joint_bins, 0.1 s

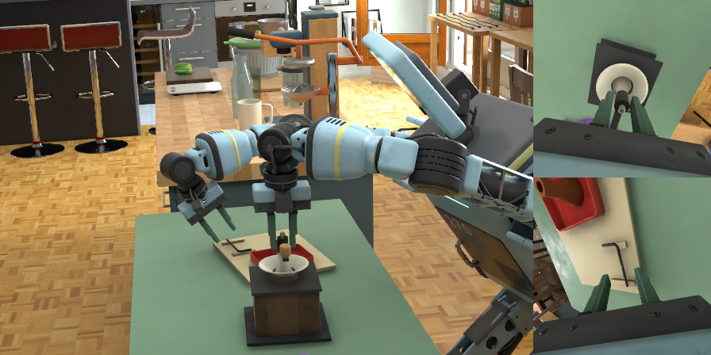R joints 140 25 -130 37 129 -111 97, 599 -362 848, -50 2 -87, 87 -2 -50, 40. L joints 154 8 -109 59 121 -92 120, 615 61 970, 1 -1 -100, -96 29 -1, 28. Torso joints 262. Base. Camera 1256 1610 1626, -35 -89 -30, -92 38 -4

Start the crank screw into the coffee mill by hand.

128 128 128 128 128 128 128 93 128 128 128 128 128 128 128 78 128 128 128 128
